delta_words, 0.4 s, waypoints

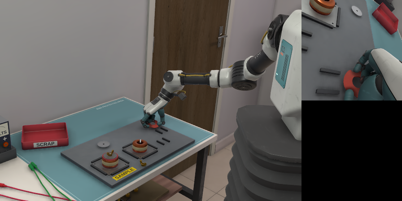R 46 702 1414, 1 100 0, -90 0 -44, 22, tips 16 21 106, 17 73 107, 6 44 67, -10 41 60, -21 40 54. Base. Camera 719, 2 38 93, 100 -5 0

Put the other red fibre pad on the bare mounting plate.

R up 19 tipaway 0 open 1t501500500i500499500m500500504r500500504l500500503 B500500500
